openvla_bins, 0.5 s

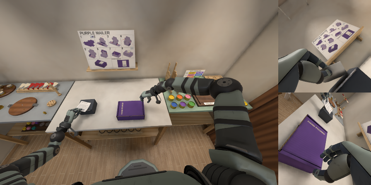R 48 68 723, 0 66 75, -96 -23 19, 30, tips 13 18 104, 18 60 105, 3 60 105, -11 61 103. L -440 131 697, 21 -31 93, -11 93 34, 0, tips 12 -35 103, 14 -42 105, 6 -38 53, -8 -36 47. Base. Camera 726, 0 -66 -75

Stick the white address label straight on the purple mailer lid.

128 128 128 128 128 128 94 128 128 128 128 128 128 128 128 128 128 128 128 167 93 81 113 132 117 0 128 128 128 128 128 128 128 128 128 128 128 128 128 128 128
